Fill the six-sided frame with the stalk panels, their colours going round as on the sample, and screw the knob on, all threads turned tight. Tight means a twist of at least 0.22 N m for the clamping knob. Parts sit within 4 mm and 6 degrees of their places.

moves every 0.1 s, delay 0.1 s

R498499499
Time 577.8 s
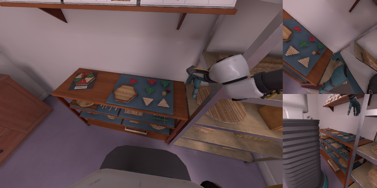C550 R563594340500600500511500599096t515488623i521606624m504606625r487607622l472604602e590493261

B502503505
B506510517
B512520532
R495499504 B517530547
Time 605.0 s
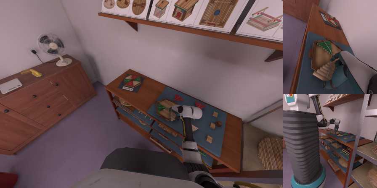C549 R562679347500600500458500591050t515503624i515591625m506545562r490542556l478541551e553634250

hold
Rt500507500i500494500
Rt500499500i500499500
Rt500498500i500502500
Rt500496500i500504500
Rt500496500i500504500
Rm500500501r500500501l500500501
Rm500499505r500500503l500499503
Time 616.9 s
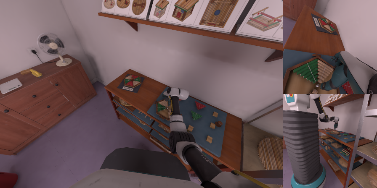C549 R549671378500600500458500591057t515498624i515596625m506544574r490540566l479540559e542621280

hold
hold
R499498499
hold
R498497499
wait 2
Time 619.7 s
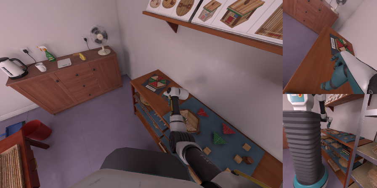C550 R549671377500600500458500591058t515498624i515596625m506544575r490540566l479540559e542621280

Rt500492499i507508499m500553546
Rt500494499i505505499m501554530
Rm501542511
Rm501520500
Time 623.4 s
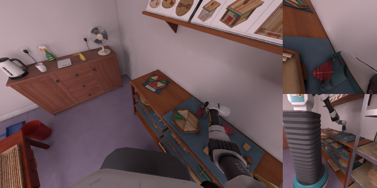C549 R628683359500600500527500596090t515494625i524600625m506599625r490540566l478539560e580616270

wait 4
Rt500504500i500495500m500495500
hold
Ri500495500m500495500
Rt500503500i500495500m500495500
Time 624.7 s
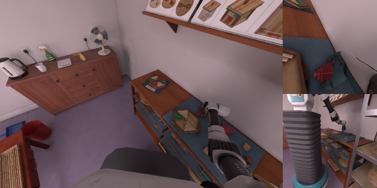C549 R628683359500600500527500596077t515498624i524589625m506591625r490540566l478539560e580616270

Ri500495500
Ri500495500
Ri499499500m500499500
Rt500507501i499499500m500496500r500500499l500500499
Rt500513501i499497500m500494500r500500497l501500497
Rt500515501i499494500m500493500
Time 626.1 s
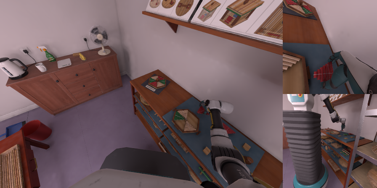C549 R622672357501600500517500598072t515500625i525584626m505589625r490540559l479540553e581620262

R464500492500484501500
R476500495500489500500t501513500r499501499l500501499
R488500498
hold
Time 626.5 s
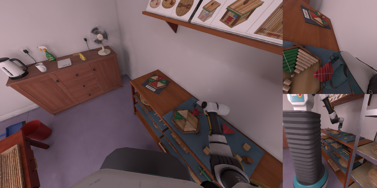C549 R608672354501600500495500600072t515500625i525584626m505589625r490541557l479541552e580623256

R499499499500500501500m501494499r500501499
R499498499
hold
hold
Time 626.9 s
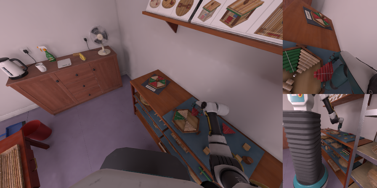C549 R607672354500600500494500600071t515500624i525584626m505589625r490542556l478542551e579623256

R497505502
R496512504500499500500
R496515503
R498512501
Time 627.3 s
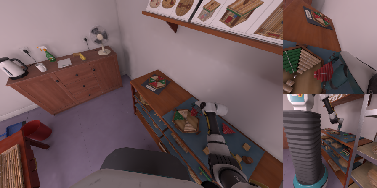C549 R606675354500600500494500600071t515500624i525584626m505589625r490542556l478542551e578624257

R498507499
R499502499
R499499499
hold
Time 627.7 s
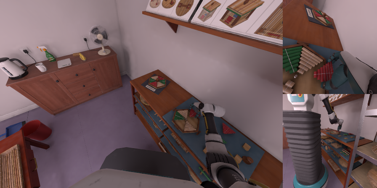C549 R606679355500600500493500600071t515500624i525584626m505589625r490542556l478542551e577624258

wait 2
Rt500510501i498495500m501496500
Rt500503500i499498500m500499500
Rt500499500i500501500m500501500
Rt500497500i500503500m500503500
Rt500495500i500505500m500505500
Rt500494500i499514500m501508500r500500503l500499501
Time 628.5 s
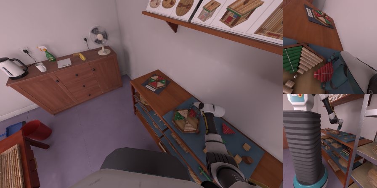C549 R606679355500600500493500600075t515498624i525585626m505590625r490542556l478542551e577624258

Rt500497500i499512500m501506500r500499504l500498505
Rt500502500i499507499m501503500r500498507l500499504
R499497499i500500499l500499503
R499492499i500499500r500499505l501499503
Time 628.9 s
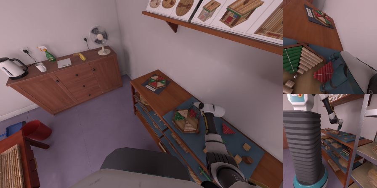C549 R606679355500600500493500600089t515494624i524598626m506598625r490541561l478540555e577624258

R499487499r500500502l501499504
R499485500r500500502l501499503
R501487499499500500500
R510490492496500499500l500500501
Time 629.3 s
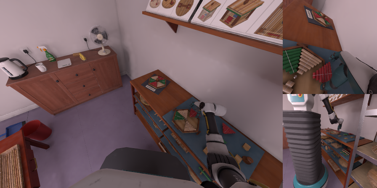C549 R606675355500600500493500600086t515496624i524597626m506598625r490540565l479539559e578624257

R520493485492500499500
R528495480489500499500
R529498479489500500500
R517505484493500500500
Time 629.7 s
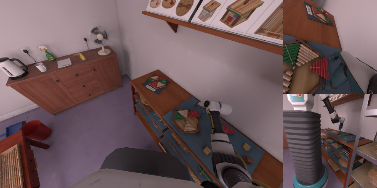C549 R613673350501600491493509599086t515496624i524597626m506598625r490540566l479539560e583621258

R502511490
R489509491499500499500
R484503490
R482499490
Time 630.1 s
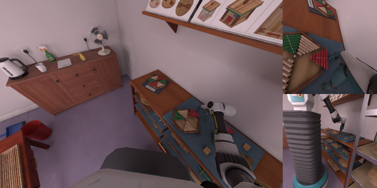C549 R616676344501599484494516599086t515496624i524597626m506598625r490540566l479539560e584620257

R485499490
R488499492
R491498494
R492498496
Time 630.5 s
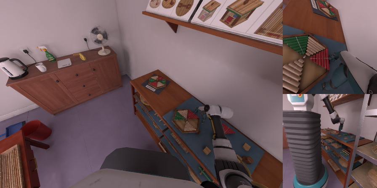C549 R611677341502599484494516599086t515496624i524597626m506598625r490540566l479539560e583623251

R495497496501500500500
R500487498509500501500
R505477499516500501500
R504480499513500501500
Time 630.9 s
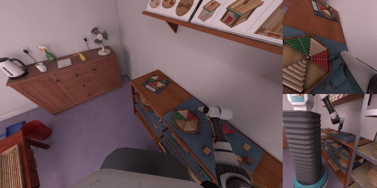C549 R610675340501599488494512599086t515496624i524597626m506598625r490540566l479539560e584624247

hold
hold
hold
hold
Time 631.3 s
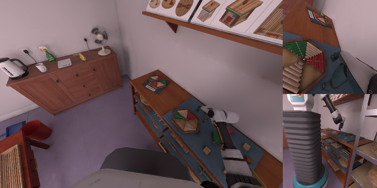C549 R610670340500600500494500600086t515496624i524597626m506598625r490540566l479539560e588622241

hold
hold
hold
Rt500499500i498501500m500494499
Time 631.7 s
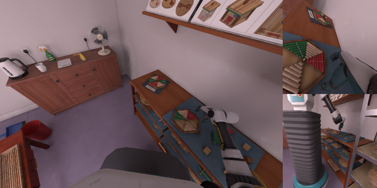C549 R611670340500600500494500600086t515496624i524597626m506598625r490540566l479539560e588622241

Rt500496500i496504500m499473492
Rt500494500i493507499m499452471
Rt500493499i493506498m500455455
hold
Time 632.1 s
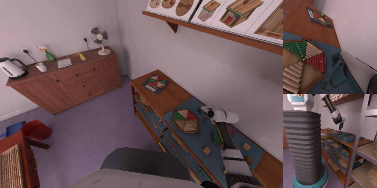C549 R611670340500600500494500600075t515491624i519603625m505559608r490540566l479539560e588622241

hold
Rm501498493
Ri500503499m500500495
R500498498500501500500t501505501i500495500
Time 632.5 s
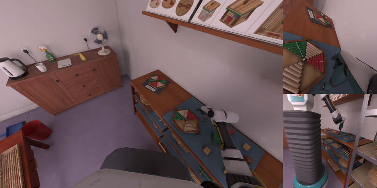C549 R611670340500600500494500600070t515488623i515603625m506543578r490540566l479539560e588622241

R505498489500508500500t501511502i500495501
R511498477500517500500t500508501i500495501m500500499
R517497463500527500500t500506500
R521497454500533500500t500503500
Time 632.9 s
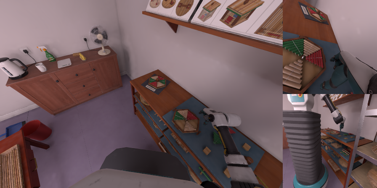C549 R614670334500600499509501600057t515497625i515594627m506544575r490540566l479539560e590621235

R523497450500537500500i500504498
R523497450501538500500
R523496451500537499500
R522497454500535499500i500507498
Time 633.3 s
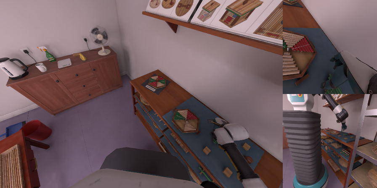C549 R623670315500600500556500583054t516500625i515593627m506544574r490540566l479539560e596614217

R518497462500530500500t500505500i500502499m500500499r500500499l500500499
R513498472500523500500t499500499i499504498m501500500r500500501l501500500
R507498485499512500500m500499500
Rt500498500i500505498m500500501r500500501
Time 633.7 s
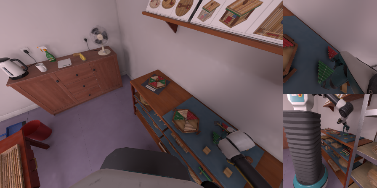C549 R630669301500600501582499557051t515502624i515593627m506544574r490540566l479539559e603603208

R500499500499501500500t500499500
R499499501i500504498
Rt500501500i500506498
Rt500506500i500503499m500500499r500500499l500500499
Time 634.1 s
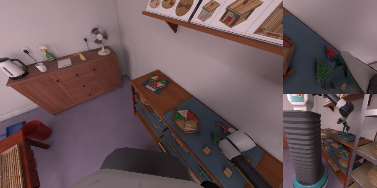C549 R631669300500600500583500555053t515500624i515593627m506544575r490540566l479539560e604603207

Rt500500501i500505498l500501500
Rt500499500i500504498
Rl500500501
Ri500504498
R499499501i500504498
R499500502i500504498
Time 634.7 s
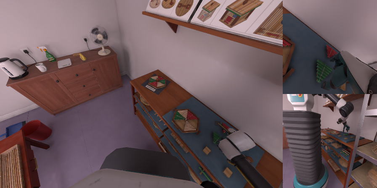C549 R631669300500600500583500555053t515501624i515593627m506544574r490540566l479539560e603603207

Rt500503500i500506498l500500499
Rt500508501i500501500m500500499r500501499l500500498
Rt500513501i500495501m500500497r500500497l501500497
Rt500497500i500504498m500500501r500500501l500500501
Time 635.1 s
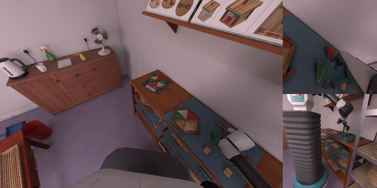C549 R631669301500600500583500555049t515505625i515593627m506544573r490540565l479539559e603604207

Ri500505498
Rt500478498i500515496r500500502l500500502
hold
hold
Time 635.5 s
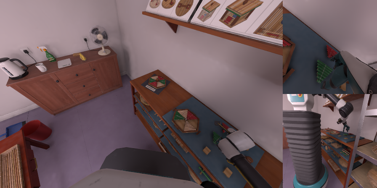C549 R631669301500600500583500555062t515494625i515599626m506544574r490540566l479539560e603604207

hold
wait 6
Rt500510502i500489502
hold
Rt500508501i500492501
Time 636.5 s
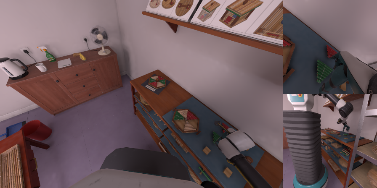C549 R631669301500600500583500555069t515489623i515603624m506544575r490540566l479539560e603604207

Rt500504500i500497500
Rt500503500
Rt500502500i500497500m500500499
Rt500506501i500492501m500500498r500500498l500500498
Rt500502500i500498500m500500499r500500499l500500499
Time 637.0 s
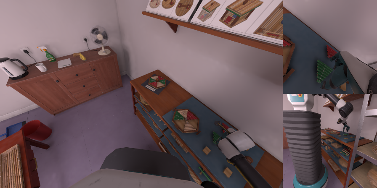C549 R631669301500600500583500555054t515500625i515593626m506544574r490540566l479539560e603604207

Rt500507500i500494500m500500499r500500499l500500499
Rt500498499i500504499m500500501r500500501l500500501
hold
hold
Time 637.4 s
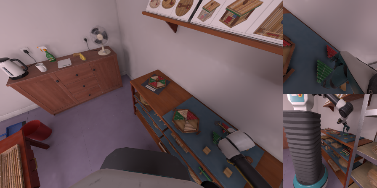C549 R631669301500600500583500555048t515504625i515590626m506544573r490540565l478539559e603604207

hold
R499511501t500495500i500505500
R500522501500501500500t500493500i500507500
R499529501
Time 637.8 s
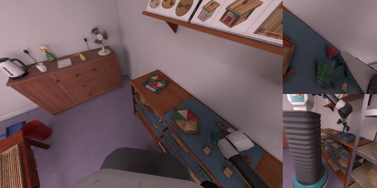C549 R631672301500600500583500555057t515498624i515596625m506544574r490540566l478539560e601605208

R499525501
R498516500
R499506500
hold
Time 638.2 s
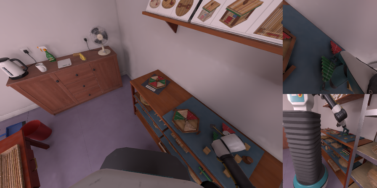C549 R631681301500600500584500555063t515494624i515600625m506544574r490540566l478539560e593615209

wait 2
Rt500506500i500494500
hold
Ri500495500
Rt500505500i500495500
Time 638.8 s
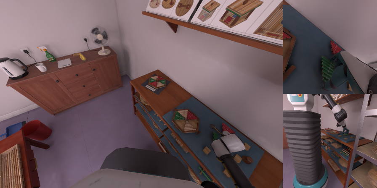C549 R631681301500600500584500555056t516498624i515595625m506544574r490540566l478539560e592615210

Rt500506500i500494500
hold
Rt500503500i500498500
Rt500508501i500493501m500500499r500500499l501500499
Rt500513501i501487501m500500497r500500497l501500497
